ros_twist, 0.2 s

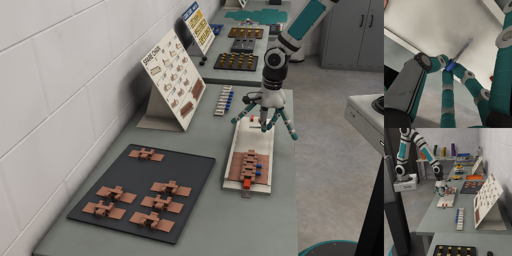R 395 -183 56, 7 -1 -100, -54 -84 -3, 9, tips 0 -12 147, 105 -34 136, 8 11 147, -7 10 147, -109 -36 133. Base. Camera 764 912 703, -9 -86 -50, -99 11 -2

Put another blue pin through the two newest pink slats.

twist: {linear: {x: -0.011, y: 0.275, z: 0.000}, angular: {x: -0.03, y: 0.04, z: 0.05}}
gripper: {position: 0.000}
thumb: {thumb_x: 0.000, thumb_y: 0.000, thumb_z: 0.000}
index: {index_x: 0.000, index_y: 0.000, index_z: 0.000}
middle: {middle_x: 0.000, middle_y: 0.000, middle_z: 0.000}
ring: {ring_x: 0.000, ring_y: 0.000, ring_z: 0.000}
little: {little_x: 0.000, little_y: 0.000, little_z: 0.000}
cmd_vel: {linear: {x: 0.000, y: 0.000}, angular: {z: 0.00}}
